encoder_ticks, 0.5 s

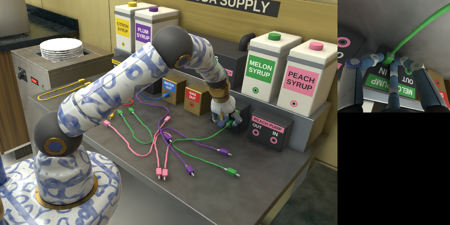R joints 38 48 39 91 -47 24 -68, 689 -98 55, 51 4 -86, -1 100 3, 18, tips 0 -34 145, 9 5 147, -6 4 149. Torso joints 475. Base. Camera -226 -591 648, 66 57 -49, 67 -74 4
2485,2598,2496,3083,1513,2324,1275,18,0,-34,145,9,5,147,-6,4,149,475,0,0,2048

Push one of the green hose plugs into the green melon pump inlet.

2479,2533,2489,3117,1548,2357,1339,20,0,-33,146,8,5,146,-10,3,149,475,0,0,2048
